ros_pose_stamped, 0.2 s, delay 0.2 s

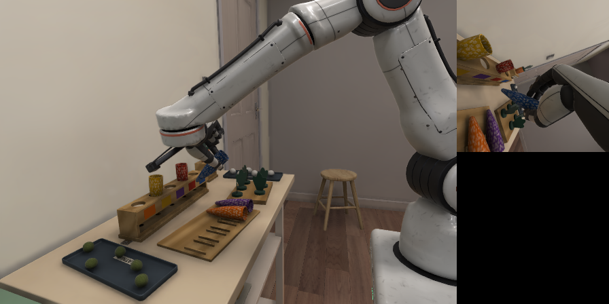R 609 -46 933, -13 -70 -70, 67 -58 46, 31, tips 21 40 177, 34 92 178, 8 93 178, -14 60 79, -31 59 72. Base. Camera 227 621 1103, 44 -88 -19, -90 -44 -4
pose: {position: {x: 0.6091, y: -0.0460, z: 0.9333}, orientation: {x: 0.867, y: 0.313, z: -0.195, w: 0.335}}
gripper: {position: 0.0314}
thumb: {thumb_x: 0.0209, thumb_y: 0.0398, thumb_z: 0.1765}
index: {index_x: 0.0335, index_y: 0.0918, index_z: 0.1777}
middle: {middle_x: 0.0084, middle_y: 0.0933, middle_z: 0.1778}
ring: {ring_x: -0.0142, ring_y: 0.0604, ring_z: 0.0795}
little: {little_x: -0.0310, little_y: 0.0593, little_z: 0.0722}
base: {forward: 0.0000, left: 0.0000, turn_left: 0.000}

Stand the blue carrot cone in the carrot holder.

pose: {position: {x: 0.6491, y: -0.0769, z: 0.9477}, orientation: {x: 0.784, y: 0.402, z: -0.271, w: 0.387}}
gripper: {position: 0.0166}
thumb: {thumb_x: 0.0225, thumb_y: 0.0599, thumb_z: 0.1708}
index: {index_x: 0.0318, index_y: 0.0816, index_z: 0.1749}
middle: {middle_x: 0.0080, middle_y: 0.0838, middle_z: 0.1746}
ring: {ring_x: -0.0144, ring_y: 0.0608, ring_z: 0.0791}
little: {little_x: -0.0304, little_y: 0.0593, little_z: 0.0721}
